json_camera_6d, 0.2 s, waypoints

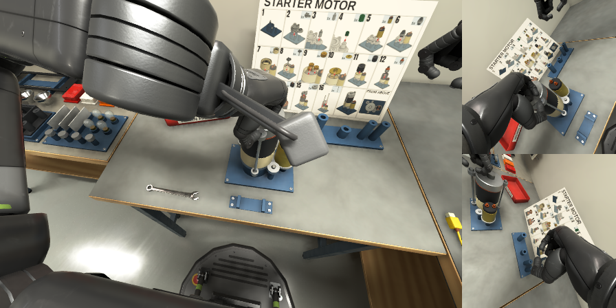R 350 -118 306, 3 54 84, -63 -65 44, 8, tips 17 30 106, 18 64 108, 6 43 74, -10 41 66, -21 39 60. L 51 -37 315, 10 46 88, -66 70 -29, 7, tips 18 -31 106, 18 -63 107, 6 -43 74, -10 -40 66, -21 -39 59. Base. Camera 1265, -3 -54 -84
{"right": {"position": [0.350, -0.118, 0.306], "rotation": [-0.779, 0.538, -0.323, -0.627, -0.645, 0.437], "gripper": 0.008, "thumb": [0.017, 0.030, 0.106], "index": [0.018, 0.064, 0.108], "middle": [0.006, 0.043, 0.074], "ring": [-0.010, 0.041, 0.066], "little": [-0.021, 0.039, 0.060]}, "left": {"position": [0.051, -0.037, 0.315], "rotation": [0.748, 0.549, -0.374, -0.656, 0.697, -0.289], "gripper": 0.007, "thumb": [0.018, -0.031, 0.106], "index": [0.018, -0.063, 0.107], "middle": [0.006, -0.043, 0.074], "ring": [-0.010, -0.040, 0.066], "little": [-0.021, -0.039, 0.059]}, "base": [0.000, 0.000, 0.000]}

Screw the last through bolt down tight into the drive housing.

{"right": {"position": [0.350, -0.118, 0.306], "rotation": [-0.779, 0.538, -0.323, -0.627, -0.645, 0.437], "gripper": 0.009, "thumb": [0.017, 0.030, 0.106], "index": [0.018, 0.063, 0.108], "middle": [0.006, 0.044, 0.074], "ring": [-0.010, 0.041, 0.066], "little": [-0.022, 0.039, 0.059]}, "left": {"position": [0.050, -0.036, 0.317], "rotation": [0.753, 0.540, -0.376, -0.649, 0.704, -0.288], "gripper": 0.001, "thumb": [0.018, -0.036, 0.106], "index": [0.019, -0.058, 0.107], "middle": [0.006, -0.043, 0.074], "ring": [-0.010, -0.040, 0.066], "little": [-0.021, -0.040, 0.059]}, "base": [0.000, 0.000, 0.000]}
